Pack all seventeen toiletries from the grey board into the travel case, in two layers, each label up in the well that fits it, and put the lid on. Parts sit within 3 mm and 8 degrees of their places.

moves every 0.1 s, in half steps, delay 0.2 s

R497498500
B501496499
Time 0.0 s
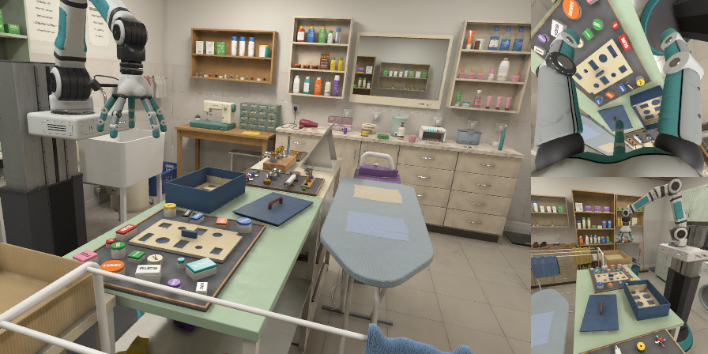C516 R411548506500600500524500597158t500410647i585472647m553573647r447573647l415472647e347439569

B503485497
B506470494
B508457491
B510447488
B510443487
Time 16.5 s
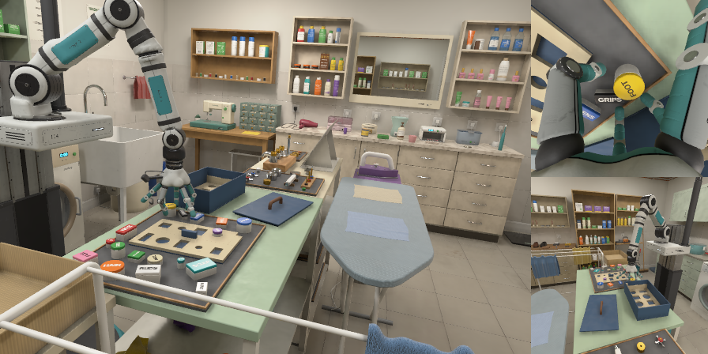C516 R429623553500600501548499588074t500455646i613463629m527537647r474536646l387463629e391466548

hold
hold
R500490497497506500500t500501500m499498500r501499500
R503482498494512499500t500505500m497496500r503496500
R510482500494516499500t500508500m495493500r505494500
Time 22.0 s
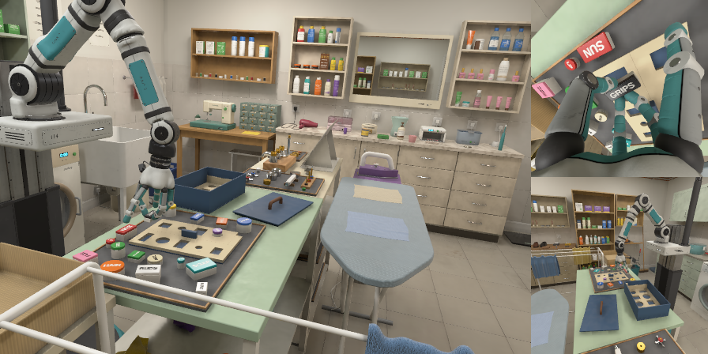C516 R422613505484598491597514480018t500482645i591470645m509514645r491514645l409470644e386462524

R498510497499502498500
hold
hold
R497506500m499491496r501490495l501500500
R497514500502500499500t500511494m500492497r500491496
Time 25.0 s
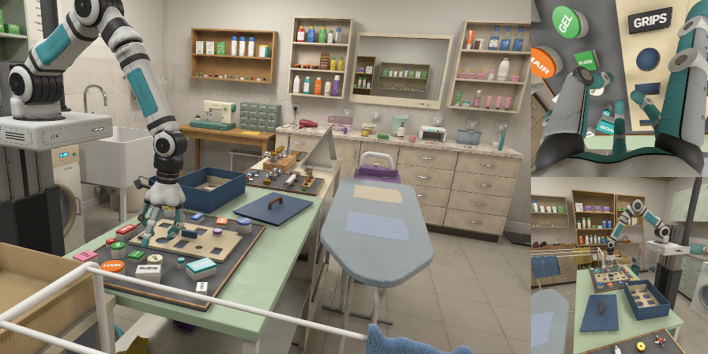C516 R438616482492600496597509524039t500473647i609465633m516522647r484522647l388464629e389471510

R548508444504458492500
R533516463502470493500
R516512481500484497500i504499496
hold
R498496501499500498500
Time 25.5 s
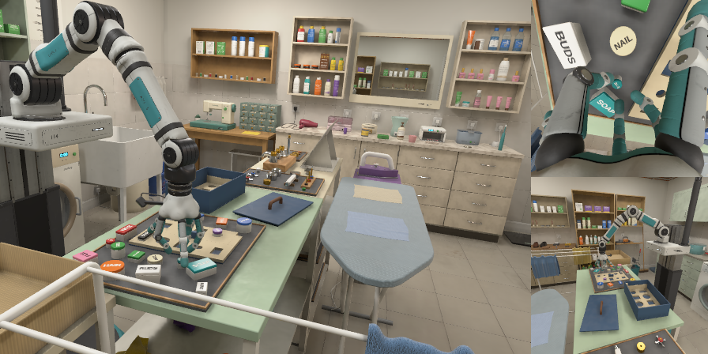C516 R453618466499600500579501561039t500473647i609464632m516522647r484522647l388464629e392482502

hold
R498502501t500502500i503499497m499498500r502498500
R500518500t500506500m497495500r504495500
R500532503500500497500t500509500m495493500r506493500
R498532501t500510500m494491500r505493500
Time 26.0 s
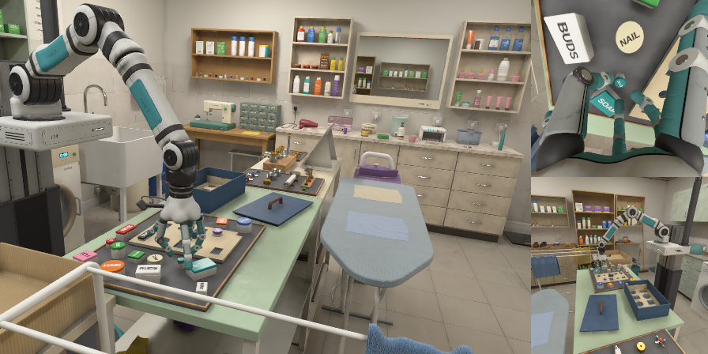C516 R454618466500600499578501563038t500473647i610464632m516522647r484522647l388464629e392482502

R497522500t500505500m496495500
R497510500t500503499m498497499r502497499
R498502501500498500500t500505497i502499498m497496497r504495497
Rt500510495i499500501m495493495r506492495l502500502
R498498501500500500500t500511495i496501504m494492495r506492495l505501504
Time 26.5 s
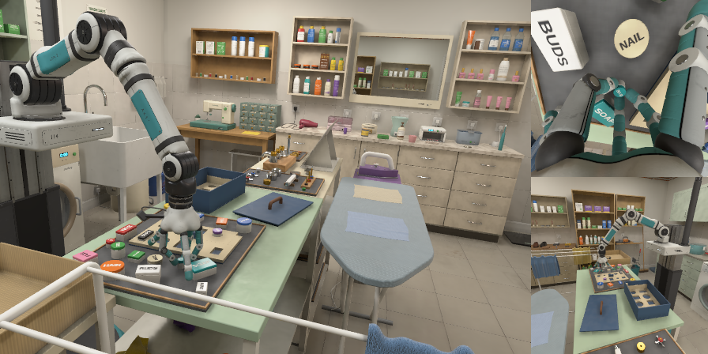C516 R454625466501600500578500563018t500483647i610464632m510514647r490514647l388464629e394487501

Rt500510495i494502505r506492495l506502505
R498494501i494502505l506502505
R502476509500496500500t500510494i494502504l506502505
R505460524500490500500m494492495r506491495l506502504
R513464550500482500500i497501502r506491494l506502504
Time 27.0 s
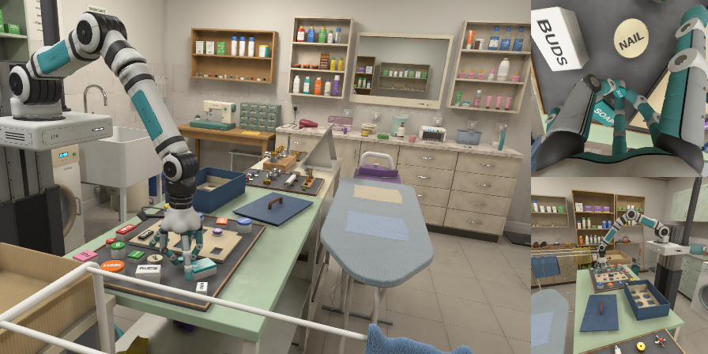C516 R454625466500600500577500563015t500485646i604466637m509513646r491513646l393465634e394487501

R519476573500476500500t500511494i495502503m494491495l506502504
R524486582500472500500i494502504r507491494l505502503
R523494580500474500500l505502503
R517504562500480500500t500512493i496501502m494491494l505502503
R511510542502486499500i498501501m493491494r507490494
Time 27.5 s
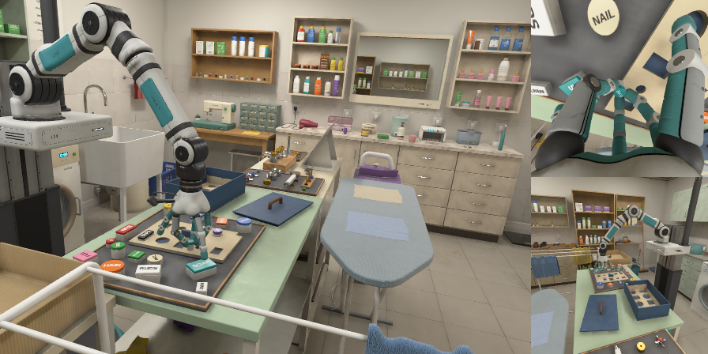C516 R458618480501600499565500576015t500485646i597469642m509513646r491512646l402468640e395480509

R504508519502492499500l504501502
Ri498501501l504501502
R497500500t500513493m493490494r507490493l504501502
Rt500513492m493490493l503501502
R497498500r508489492
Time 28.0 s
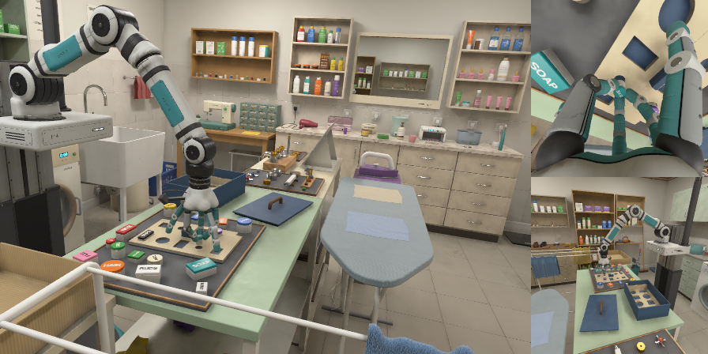C516 R462620490501600500556500583015t500485646i593470644m509513646r491512646l408470643e397481514

hold
R496502498t500512493i499500500m494491494r507490494
R496510498501500502500t500511494m494492495r506491495
R498516497t500510494i499500500m494493495r506492495
R499520498t500510495i499500500m495493496
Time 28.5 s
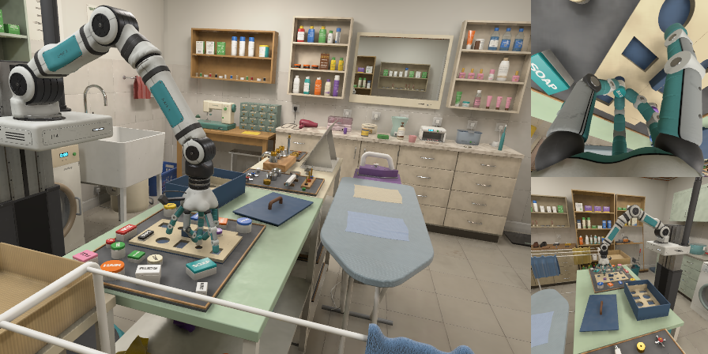C516 R461620490501600500556500583014t500485646i591471645m509512646r491512646l411471645e397481514

R497516500t500509495r505492495
hold
Rm495494496
hold
R499498498r505493495
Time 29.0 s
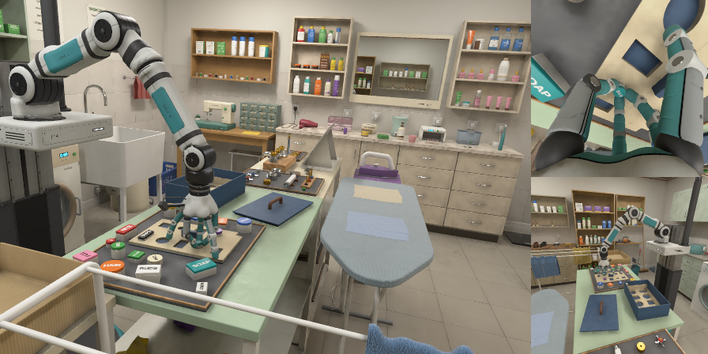C516 R461624490500600500556500583015t500485646i589471645m509513646r491512646l411471645e399484513

Rt500505498m498497498r503496498
Rt500499500m500499500r501500500
Rm501500500r500501500
Rm500501500
Rt500500499m500501500r499501500
